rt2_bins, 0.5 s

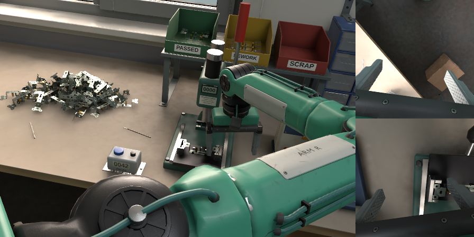R 401 -733 64, -3 -6 -100, 54 84 -7, 110. L 578 -27 415, 0 0 -100, 0 100 0, 110. Camera -127 -151 631, 68 -51 -53, -56 -83 7

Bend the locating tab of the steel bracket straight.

0 120 121 124 128 128 128 0 128 128 128 128 128 128 0
